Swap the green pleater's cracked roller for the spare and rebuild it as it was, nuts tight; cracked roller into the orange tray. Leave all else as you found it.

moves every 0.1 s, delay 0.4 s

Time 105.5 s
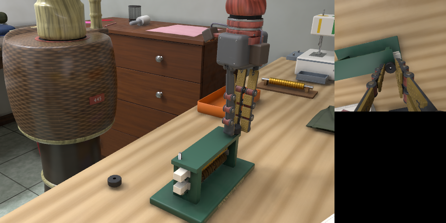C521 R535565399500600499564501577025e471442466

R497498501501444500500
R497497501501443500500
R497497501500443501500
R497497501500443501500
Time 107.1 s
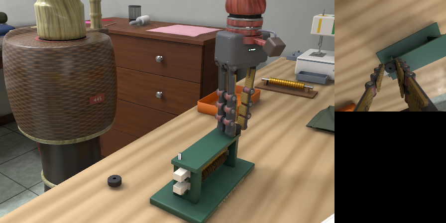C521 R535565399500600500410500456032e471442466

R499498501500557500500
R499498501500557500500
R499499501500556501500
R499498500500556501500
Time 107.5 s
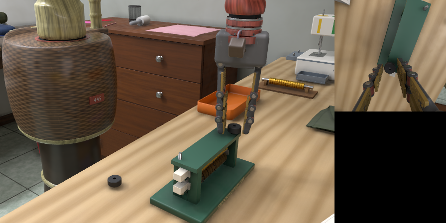C521 R534565399500600500407500536035e471443466

R499498500500557500500
R499498500500557500500
R498498501500557500500
R498498501499556500500
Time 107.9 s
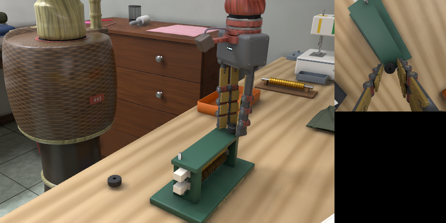C521 R534565399500600500465500594035e471443466

R499498501499556500500
R499498501500557500500
R499498501500557500500
R499498501500557500500
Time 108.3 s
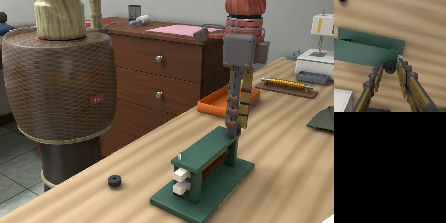C521 R534565399500600500546500589035e471443466

R499498501500557500500
R499498501500556500500
R499498501500556500500
R499498501500557500500
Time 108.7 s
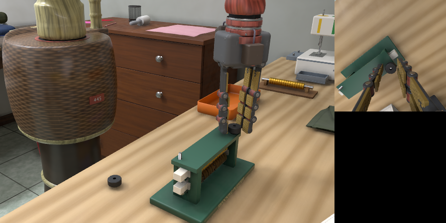C521 R534565399500600500597500525035e471443466

R499499500500557500500
R499499500500557500500
R499498501499556500500
R499498501499556500486
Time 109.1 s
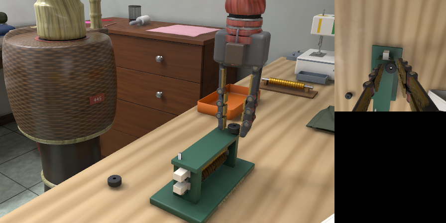C521 R534565400500600500584500445035e471443466

R499498501500557500500
R499498501500553500500
R499498500500533500500
R499498500500512500500
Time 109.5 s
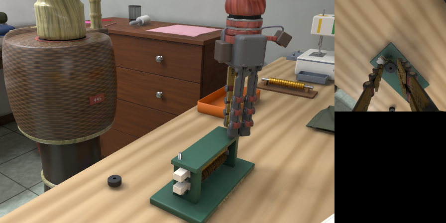C521 R534565399500600500515500401035e471443466

R499498501500502500500
hold
hold
R499498501500500500492
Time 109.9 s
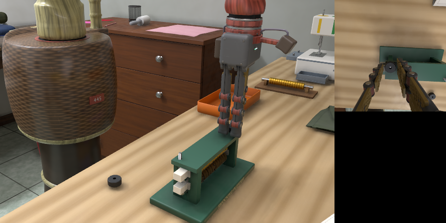C521 R534565400500600500448500415032e471443466

hold
hold
R499498501500477500504
R499498501500453500500
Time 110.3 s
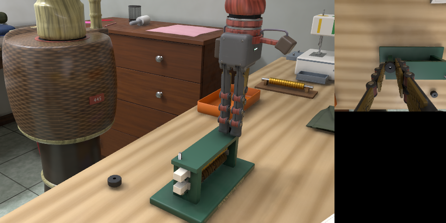C521 R534565400500600500446500416026e471443466

R499498501500444500500
R499498501500444499500
R499498502500444499500
R499498502500443500500
